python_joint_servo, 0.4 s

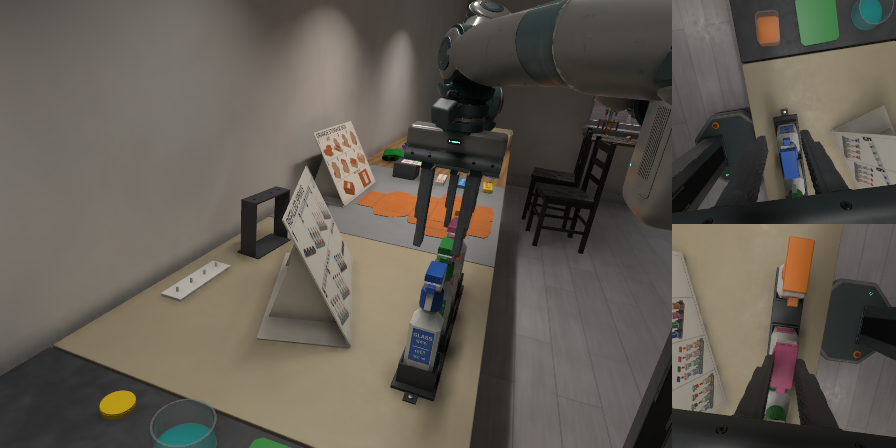R joints 109 8 -115 119 -83 62 16, 439 30 234, 0 0 -100, -100 2 0, 28. L joints 118 69 -115 131 -82 85 -30, 439 357 312, 0 0 -100, 100 0 0, 45. Torso joints 848. Base. Camera 376 998 563, 31 -88 -36, -93 -36 9
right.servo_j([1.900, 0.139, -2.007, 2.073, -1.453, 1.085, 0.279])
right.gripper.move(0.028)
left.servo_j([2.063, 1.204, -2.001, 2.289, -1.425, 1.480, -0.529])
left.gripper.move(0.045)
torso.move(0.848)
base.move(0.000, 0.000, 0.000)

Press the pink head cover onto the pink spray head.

right.servo_j([1.873, 0.132, -2.026, 2.062, -1.481, 1.074, 0.283])
right.gripper.move(0.018)
left.servo_j([2.061, 1.201, -2.001, 2.280, -1.423, 1.479, -0.534])
torso.move(0.847)
